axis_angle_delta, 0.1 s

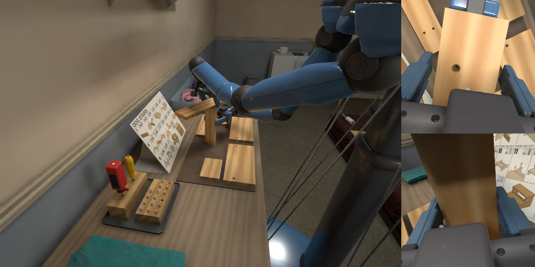R 538 -254 159, 44 90 0, 90 -44 0, 72. L 542 -248 269, -19 -39 -90, -90 44 0, 94. Base. Camera 254 707 681, 29 -80 -52, -94 -34 0

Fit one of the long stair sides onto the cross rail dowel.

right position: 0.0 0.0 -0.2; rotation: 0.36 0.91 -0.21 0.3; gripper: 6.2
left position: 0.1 0.0 0.6; rotation: -0.65 -0.75 -0.14 0.2; gripper: 9.4
base: 0.0 0.0 0.0
